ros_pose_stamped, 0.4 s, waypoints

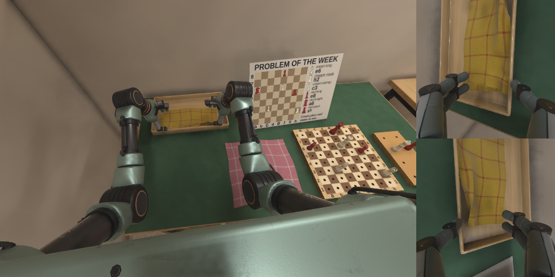R 631 -114 80, 41 27 -87, 91 -3 42, 69, tips 0 -49 145, 12 37 147, -12 37 147. L 638 114 80, 38 -30 -87, -91 4 -41, 72, tips 0 52 144, 12 -37 147, -12 -37 147. Base. Head -9 57. Camera 122 -10 670, 53 -8 -84, -15 -99 0
right_pose: {position: {x: 0.6314, y: -0.1136, z: 0.0802}, orientation: {x: 0.674, y: 0.694, z: 0.248, w: 0.056}}
right_gripper: {position: 0.0690}
right_thumb: {thumb_x: 0.0000, thumb_y: -0.0492, thumb_z: 0.1447}
right_index: {index_x: 0.0115, index_y: 0.0369, index_z: 0.1469}
right_middle: {middle_x: -0.0115, middle_y: 0.0369, middle_z: 0.1470}
left_pose: {position: {x: 0.6381, y: 0.1141, z: 0.0797}, orientation: {x: -0.649, y: 0.718, z: -0.247, w: 0.042}}
left_gripper: {position: 0.0725}
left_thumb: {thumb_x: 0.0000, thumb_y: 0.0525, thumb_z: 0.1442}
left_index: {index_x: 0.0115, index_y: -0.0372, index_z: 0.1466}
left_middle: {middle_x: -0.0115, middle_y: -0.0370, middle_z: 0.1468}
base: {forward: 0.0000, left: 0.0000, turn_left: 0.000}
head: {pan: -0.149, tilt: 0.999}

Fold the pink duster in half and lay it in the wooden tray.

right_pose: {position: {x: 0.6495, y: -0.1123, z: 0.1435}, orientation: {x: 0.698, y: 0.708, z: 0.110, w: 0.000}}
right_gripper: {position: 0.0807}
right_thumb: {thumb_x: 0.0000, thumb_y: -0.0497, thumb_z: 0.1453}
right_index: {index_x: 0.0115, index_y: 0.0480, index_z: 0.1467}
right_middle: {middle_x: -0.0115, middle_y: 0.0477, middle_z: 0.1468}
left_pose: {position: {x: 0.6489, y: 0.1124, z: 0.1426}, orientation: {x: -0.700, y: 0.706, z: -0.106, w: 0.001}}
left_gripper: {position: 0.0811}
left_thumb: {thumb_x: 0.0000, thumb_y: 0.0495, thumb_z: 0.1456}
left_index: {index_x: 0.0115, index_y: -0.0480, index_z: 0.1464}
left_middle: {middle_x: -0.0115, middle_y: -0.0481, middle_z: 0.1465}
base: {forward: 0.0002, left: 0.0000, turn_left: 0.000}
